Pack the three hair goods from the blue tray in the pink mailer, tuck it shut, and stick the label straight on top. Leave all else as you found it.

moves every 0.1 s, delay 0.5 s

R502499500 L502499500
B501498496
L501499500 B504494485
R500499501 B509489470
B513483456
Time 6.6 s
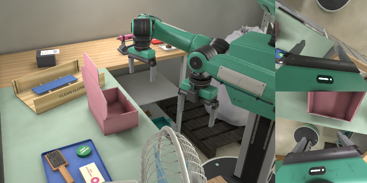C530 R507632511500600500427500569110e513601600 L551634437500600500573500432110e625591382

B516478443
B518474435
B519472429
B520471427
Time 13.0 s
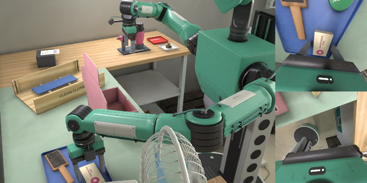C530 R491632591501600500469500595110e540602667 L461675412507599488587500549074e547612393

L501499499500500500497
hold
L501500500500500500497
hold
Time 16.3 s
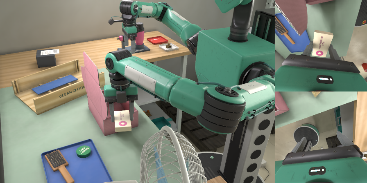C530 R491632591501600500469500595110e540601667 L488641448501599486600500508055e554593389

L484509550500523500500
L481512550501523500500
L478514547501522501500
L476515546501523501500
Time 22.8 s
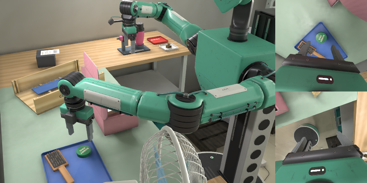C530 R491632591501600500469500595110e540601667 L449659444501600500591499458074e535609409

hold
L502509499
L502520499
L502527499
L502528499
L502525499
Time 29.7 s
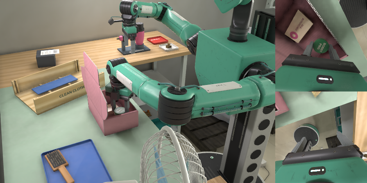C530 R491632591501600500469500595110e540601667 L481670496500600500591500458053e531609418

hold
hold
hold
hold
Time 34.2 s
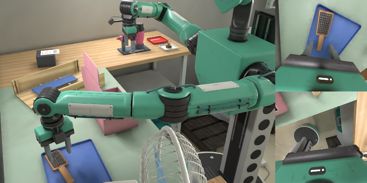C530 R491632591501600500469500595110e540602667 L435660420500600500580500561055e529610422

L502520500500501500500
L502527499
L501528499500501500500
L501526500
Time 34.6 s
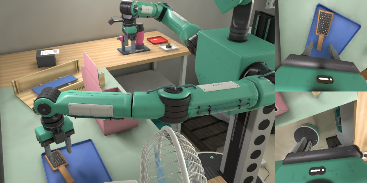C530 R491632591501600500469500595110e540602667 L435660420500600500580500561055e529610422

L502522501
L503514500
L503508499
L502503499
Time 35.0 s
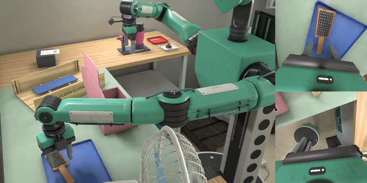C530 R491632591501600500469500595110e540602667 L435669420500600500580500560055e529614421

hold
hold
L502499500500500500460
L502499500500500500460
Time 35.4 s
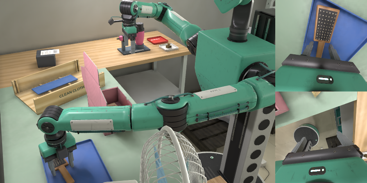C530 R491632591501600500469500595110e540602667 L435677420500600500580500559055e528618422

L502499500500500500460
L502499499500500501465
hold
hold
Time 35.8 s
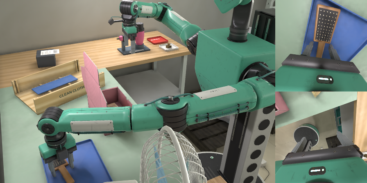C530 R491632591501600500469500595110e540602667 L435678420500600500580500560055e528619422

hold
hold
L502492500
L505484500
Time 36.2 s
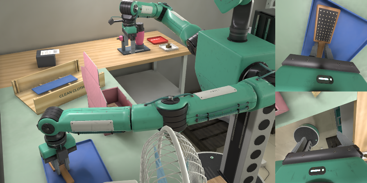C530 R491632591501600500469500595110e540602667 L435678420500600500580500559023e528619422

L516480501
L529480502501500500500
L543481501e530482449
L553482503
L558483505
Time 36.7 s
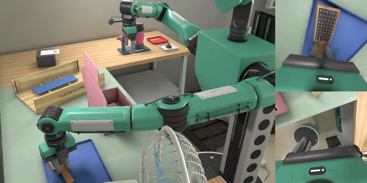C530 R491632591501600500469500595110e540602667 L435676420500600500580501560023e529619421

L557483506501499499500
L556483507
L555482508
L553480510500499499500
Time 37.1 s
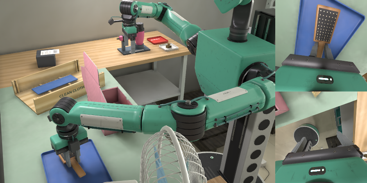C530 R491632591501600500469500595110e540602667 L448669421499600500580501560023e538612405

L553478513
L550477517e525488485
L546477522e520486490
L537476533
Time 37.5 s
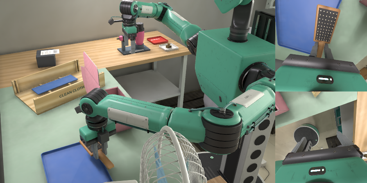C530 R491632591501600500469500595110e540602667 L472662424499600500580501560023e555606386

L526478542501499499500
L510483549
L498489554500499500500
L489496555e461491533
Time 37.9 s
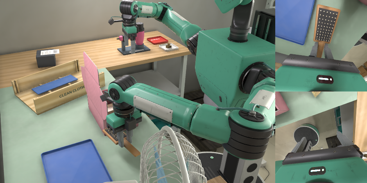C530 R491632591501600500469500595110e540602667 L493653430499600500579501561023e568602377

L484500554e461493536
L481503552e462495539
L480506551501499500500
L480509550
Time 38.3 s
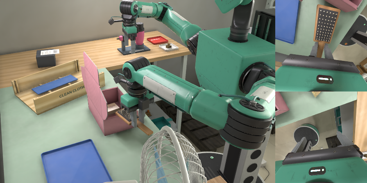C530 R491632591501600500469500595110e540602667 L501646448500600500579500562023e566596379

L480510550
L480511549
L482512547
L486510539501499501500
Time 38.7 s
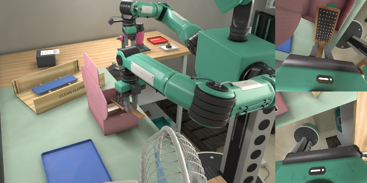C530 R491632591501600500469500595110e540602667 L494646472500600500578500562023e550592394

L490506526
L495503512
hold
hold
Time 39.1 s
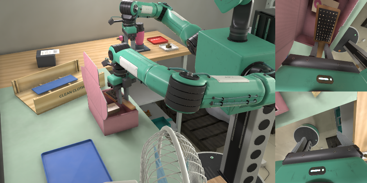C530 R491632591501600500469500595110e540601667 L484651493501600500578499563023e536594413

hold
hold
hold
hold
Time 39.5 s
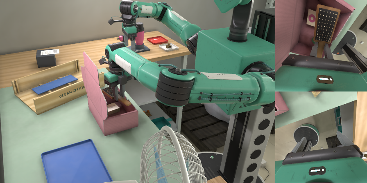C530 R491632591501600500469500595110e540601667 L480654503500600500577499564023e530596424

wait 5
L500510498
L499522498
L498529498
L499530498
L500527499
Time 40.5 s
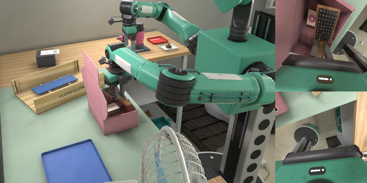C530 R491632591501600500469500595110e540601667 L480654503500600501577499564023e530597424

L501521499
L501513499500500501500
L502507499500500501513
L502503500
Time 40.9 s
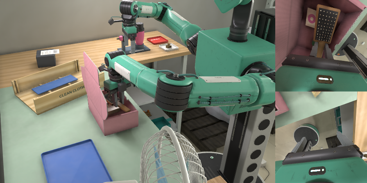C530 R491632591501600500469500595110e540601667 L479664503500600501577499564023e529601424

L501501500500500500500
hold
L501499499
hold
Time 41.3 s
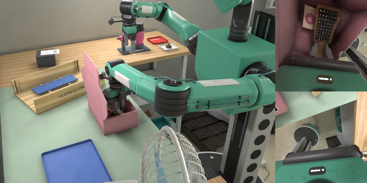C530 R491632591501600500469500595110e540601667 L479672502500600500577500564023e528606424

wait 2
L501490500e500494502
L501480500e501488502
L503470500e502483502
L505465500
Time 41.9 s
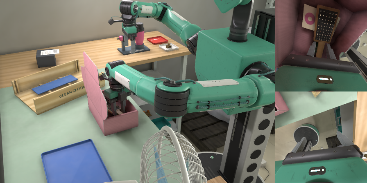C530 R491632591501600500469500595110e540601667 L479673502500600500577500564036e528607424

L507466502
L508474503
L507482502
L505489501
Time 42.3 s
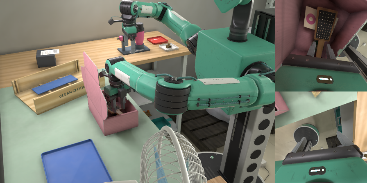C530 R491632591501600500469500595110e540601667 L479668503500600500577500564036e529604424

L503494500
hold
hold
hold
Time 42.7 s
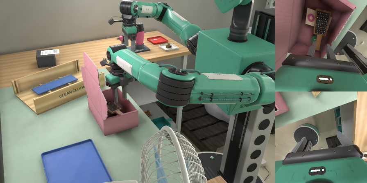C530 R491632591501600500469500595110e540601667 L482655504500600500577500564036e530597424

B498497504
B492487518
B484474536
B478461552
B474455560
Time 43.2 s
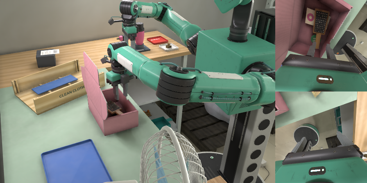C530 R491632591501600500469500595110e540601667 L483653504500600500577500564036e531595424

B474455561
B477460555
B483469542
B490483524
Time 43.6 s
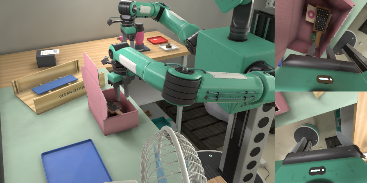C530 R489632589501600500464500593110e534602669 L485654502500600501574500568036e537595426

hold
hold
hold
hold
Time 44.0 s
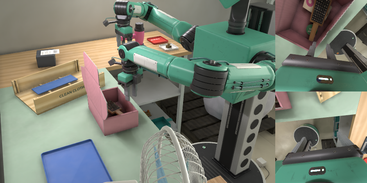C530 R483632589500600500449500586110e514601673 L495653502500600500561500579036e559595434

hold
hold
hold
hold
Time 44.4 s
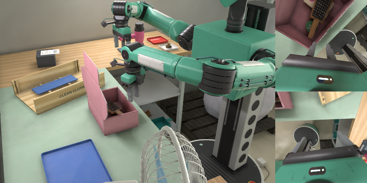C530 R482632587501600500445500584110e508601673 L497653500500600501558500582036e564595436

R494497491500508499491 L500492492
R485495481499518498478e486484482 L497484484500502501500
R478493470499525498500e482475474 L494477475502506501500
R474493465499530497486e482468469 L492475472503509502500
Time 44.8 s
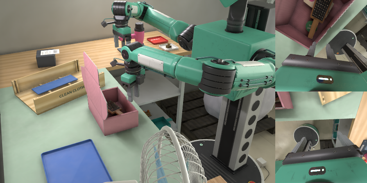C530 R482632587501600500445500584110e509602673 L497653501500600500558500582036e564595437

R472491463499532497500e482468466 L490472471503510502500
R472490463499532497486e482472463 L489471471502510503500
R472490463499533497500e484475463 L488472472502510503500
R471490463498533497487e485477461 L487472472503511502500
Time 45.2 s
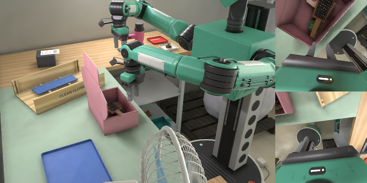C530 R479631584502600499456501590088e506598670 L496650498499600500558500581036e566594435

R471490462498533497500e486479460 L485472472503511502500
R471490463499533497489e486486460 L484473472503510503500
R471489463499533497500 L483474472502510503500
R471490462499533497500 L481476473502510503500
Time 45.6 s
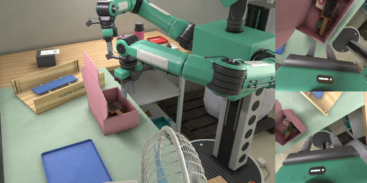C530 R466628568506600497501503600059e498585656 L491639485497600505569499572036e570592431

R471491463499532498500 L478481475502511502500
R473492465499531498500 L476487476503510502500
R480495473498524498500 L479497484502508502500
R488499483499516499500 L486504493501505502500
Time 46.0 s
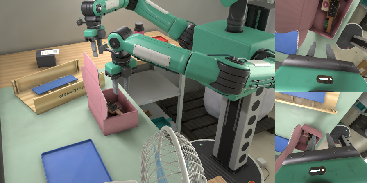C530 R453624552509599492548503588035e492576639 L485627474495599510580498560036e571590430

R495500493499508500500 L494504499
L500501500
R502498500
hold
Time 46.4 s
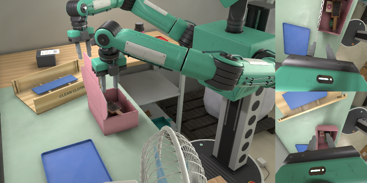C530 R441620536508599487583500556035e488572622 L475619462494599515588499547036e567589436

hold
hold
hold
hold
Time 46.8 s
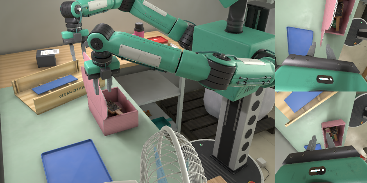C530 R437621532508598484590500543035e487572617 L470620461493598516590500543036e564591439

hold
R502498500
R503497500
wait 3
R503505498 L502505501
R504512497 L503511502
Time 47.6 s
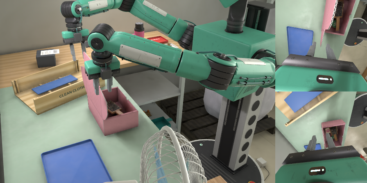C530 R437620531507598484590500543035e487572617 L470621461493598516590500543036e564591439

R504518497 L502518502
R504522496 L502522503
R504522496 L501522504
R503518497 L501517503
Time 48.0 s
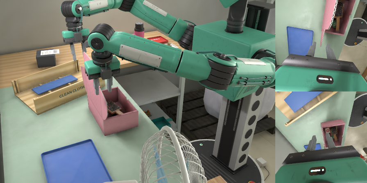C530 R437620531507598484590500543035e487572618 L470621461493598516590500543036e564591439

R503512499 L501511502
R503506499 L501507501
R502502499
hold
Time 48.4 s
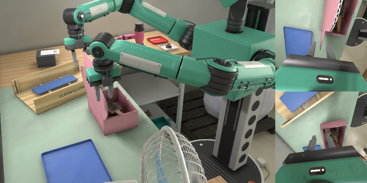C530 R439629530508598484590500543035e485575618 L471629462493598516590500543036e564594437

hold
R501498500501500500464 L502499500500500500464
hold
hold
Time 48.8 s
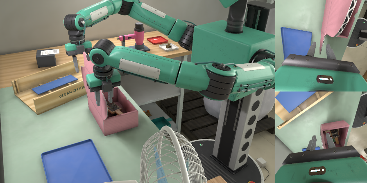C530 R439634529507598484590500543035e484577618 L470634463493598516590500543036e564597436

hold
hold
hold
R504499500499507501500 L504499501500494500500
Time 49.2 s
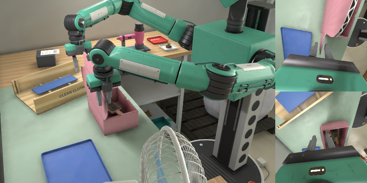C530 R439634529508599485590500543023e484577618 L470634463493598516590500543013e564597436

R506499501499515501500 L506499503500486500500
R509499502499521501500e500504509 L508499505500480500500
R510499501499525501500 L509499506500475500500
R511499500499526500500 L509499508500473499500
R512499499500527500500e502498505 L509499508500473499500
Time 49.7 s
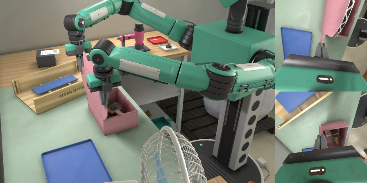C530 R439634529508599485590499543002e484577617 L470634463493598516590500543002e564597436

R512499498499527501500e501501506 L508499509500473500500
R512499498499527502500e502498505 L507499510500473501500
R513499498498527503500e503497505 L507500511500473502500
R514500497497527504500e501501505 L508500511499474503500
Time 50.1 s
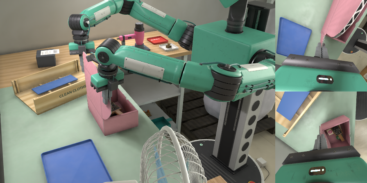C530 R442634530503599483599500516002e485577622 L473634464488598513575501566002e568596432

R515500496496526504500e501500504 L508501512499474504500
R515500496496526505500 L508502512499474505500
R515501496495526506500 L507502513500474506500
R515502495494526506500e500501501 L507503513500474507500e501489504
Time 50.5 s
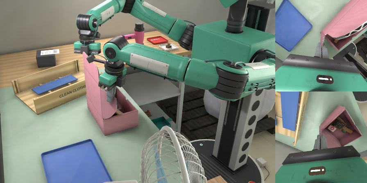C530 R446634530495598483597501476002e487576626 L475634468483598507543501590002e571593429

R515503495493524507500e498504500 L507504513500475508500
R514505496492524508500e501498499 L507506513500476510500
R515506496490522510500e501498500 L509507513500478513500
R516508498488519512500e498506502 L511510512499481516500
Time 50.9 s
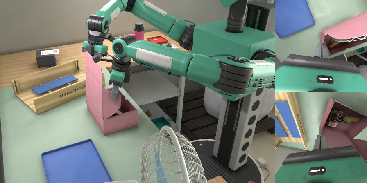C530 R451635529483597482581503441002e488575628 L478635473475597497505504600002e573589429

R516512501487513517500e496512506 L512514510496487520500
R516516504488507520500e495515506 L514517509493493522500
R514517505490502521500e491525506 L514518506491499521500
R511515505493499519500e490526504 L512517504491502518500
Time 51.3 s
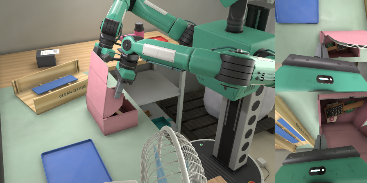C530 R457637528467593482553502415002e489574630 L480637478465592486468502595002e574584430

R507511504496498514500e493518501 L509513503493503512500
R504507502498498509500e496509499 L506508502495502507500
L504503501498502503500
R501500500
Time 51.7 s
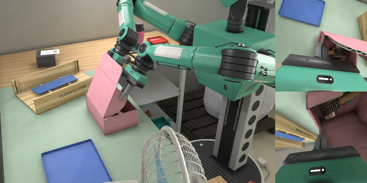C530 R464643528442577474535495407002e488578633 L485642483444577471450496586002e576580430

hold
hold
R502498500501500500522
R504495501
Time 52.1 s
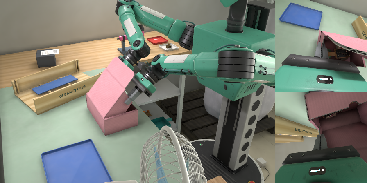C530 R467648530428560466539496408002e485586635 L488648484429561464453497588002e574582431

R511485505
R516476511501499499500
R509478519504489495500
R497484525508479492500e525528564
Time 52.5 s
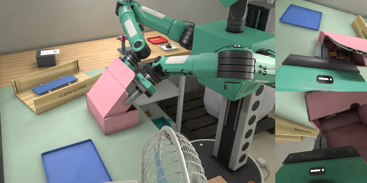C530 R467648530427560466540496408002e485587635 L488648484428560464454497589002e575582431

R487489529509473490500e529536563
R482488525509474489508
R476482508509485488500 L501501498500500501500
R471480487511498487517 L502502497499500502500
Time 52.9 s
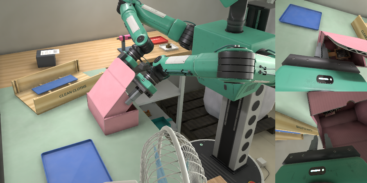C530 R471642533429561465542497409024e487585638 L489648484428560465454497589002e575582431

R473486466512506486500 L503504498498500505500
R479495454512508485508e474458428 L504507500496501507500
R490505449512509486500e477465421 L504509501495502508500
R500512447512509486509e480477419 L505508502495502507500
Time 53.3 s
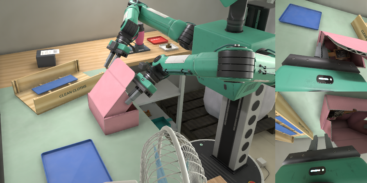C530 R465636544455575452570498429032e499596662 L488648485428560465454497589002e575582431

R508517447511508487500e484488419 L504505501497501505500
R512522448511508487500e488496420 L503502501499500503500
R516524450511509486500
R518525453511508487500 L502500500
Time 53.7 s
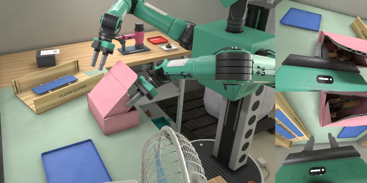C530 R454632529470590470564495423050e491582642 L489651484424552463455498589002e573583431

R518523468508506491500
R516519484505504494500
R511512497
R507507502
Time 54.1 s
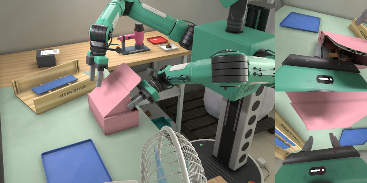C530 R457640506487599489553497415059e484575608 L490653484420545461456499590002e571586432

R504503502
hold
hold
hold
